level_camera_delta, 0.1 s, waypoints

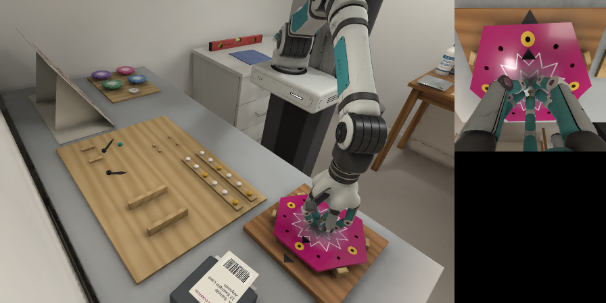R 270 510 423, 0 100 0, 23 0 97, 19, tips 0 -17 146, 17 -6 146, 10 14 146, -10 14 146, -17 -6 146. Base. Camera 1378, 5 60 80, 100 -8 0

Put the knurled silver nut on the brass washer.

R500500500500505500485t500507497i487502493m492492494r507492494l512503494 B500500500
